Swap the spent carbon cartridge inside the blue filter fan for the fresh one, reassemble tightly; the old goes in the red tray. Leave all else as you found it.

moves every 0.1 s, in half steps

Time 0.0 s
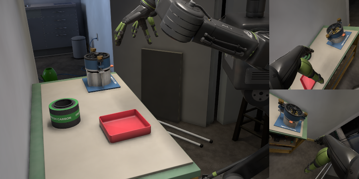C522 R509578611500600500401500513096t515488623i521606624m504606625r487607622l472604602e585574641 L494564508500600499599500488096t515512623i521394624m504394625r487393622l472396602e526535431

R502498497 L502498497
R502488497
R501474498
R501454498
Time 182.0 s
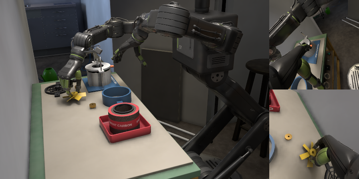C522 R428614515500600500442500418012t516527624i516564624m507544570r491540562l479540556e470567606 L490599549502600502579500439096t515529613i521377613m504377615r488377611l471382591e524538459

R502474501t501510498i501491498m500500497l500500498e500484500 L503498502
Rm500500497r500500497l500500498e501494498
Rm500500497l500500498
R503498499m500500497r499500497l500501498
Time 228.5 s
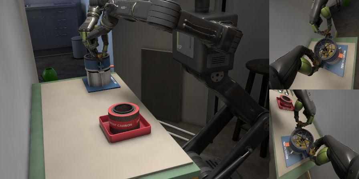C522 R442582582504600496450499413018t515529624i524562626m506561625r490543556l478542551e492556665 L456584544500600499591500458018t515471624i523438625m507438625r490457556l478458551e519535468

R504506498t501521493i498487495m500492497
hold
L503496499
hold
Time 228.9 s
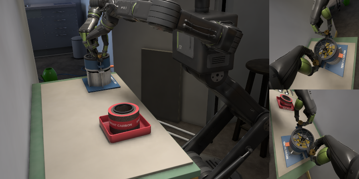C522 R443583582504600497450499413017t513529624i524562625m506562625r490543556l478542551e492556665 L456584543500600499591500458018t515471624i523438625m507438625r490457556l478458551e519535468

hold
Rt504521493i498488496
R503500499501500503500t504519494i498489496 L503502499t503480494i499509498m499509497
R503504499502500504500 L504508500501500498500
R504506498504500505500t504517495i498490497m500493497 L505510499t502481494m500508496
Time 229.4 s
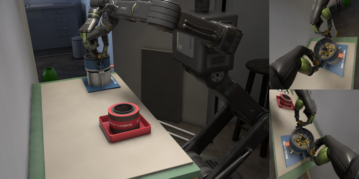C522 R443583582502600497450499413018t513529624i524562625m506562625r490543556l478542551e492556666 L456585544500600499591500458018t515470624i524437626m506438625r490457556l478458551e519535468

R504506498504500505500t503515495i498491497m500494497 Lt502483495i498509497m500508496
R505502499502508504500t503514496m500494498e503492502 L503498499502508501500t502486496i498508497m500507497
R504500500502524501500m500495498 L504496500502524501500t502487496
R503498499502544501500t503515496m500494498 L504498500500544500500t502486496i499507498
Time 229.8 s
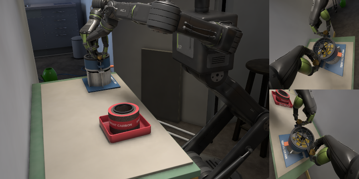C522 R443585582500600499443499418018t514528624i524562625m506562625r490543556l478542551e492555666 L456585543500600500587500451018t515471624i524437625m506438625r490457556l478458551e519538467

R503498499503566499500t503516496 L503498499499566502500t502485496i499508498
R504496500502580501500 L503498499499580502500t502484495i499509497m500508497e482554499
R504496500500586500500 L503498499500584500500
R503496499500584500500 L503496499500584500500t501484495
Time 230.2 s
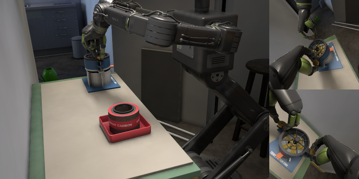C522 R443585582500600500409500459018t514529624i524562625m506562626r490543556l478542551e491552664 L456586543501600499550499413018t516471624i524438625m506438625r490457556l478458551e515548466

R504496498500584500500t503514496e468468451 L504496500502584501500
R504496498502584501500 L504498500501584503500
R504496498502586501500t503513497i498491498m500495498 L504498500499586502500e470512571
R504496498500574500500t501507499i499496499m500497499 L504498500499574502500t501491498i499504499m500504499
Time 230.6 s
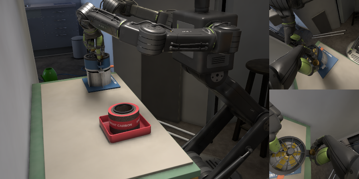C522 R443585582500600500402500520019t514528624i524562625m507562626r490543556l478542551e484546652 L456586544500600500489500401018t515471624i524438625m506438625r490457556l478458551e508555478

R504496498500556500500t500501500i500500499m500499500e479480453 L504496500499556502500t501500500i500499500m500500501
R504496498t500498500i500502500m500502500e495474476 Lt500502500i500498500m500498500
R504496498500492500500t500497500i500504500m500504500e509482505 L505498499499492502500t500503500i500496500m500495500
R504496498500452500500t501495499i500507500m500508499r500499502l500499501e520504537 L504498498497452501500t500504499i500494500m500493499r500501502l500501501
